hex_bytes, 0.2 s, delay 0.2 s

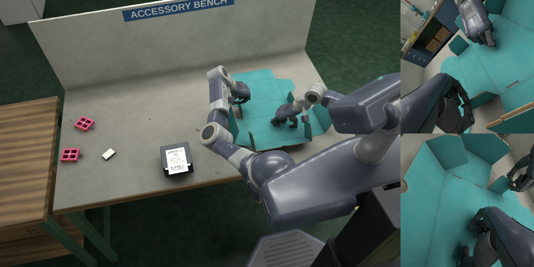R 301 1170 908, 13 99 -3, -96 13 26, 22, tips 16 22 106, 17 73 108, 6 44 74, -10 40 66, -21 39 59. L 106 1117 1017, -9 99 12, -96 -5 -26, 0, tips 17 -37 107, 19 -53 108, 6 -43 74, -10 -40 67, -21 -39 59. Base. Camera 1172, -5 79 61, 100 6 0

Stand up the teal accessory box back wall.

800800800800800800C578008008008008008008008008008008008008008008008EF80977D6D477E81DFFF80F7B57D08138417CE8018007E98008007EB80B8017F3800800800
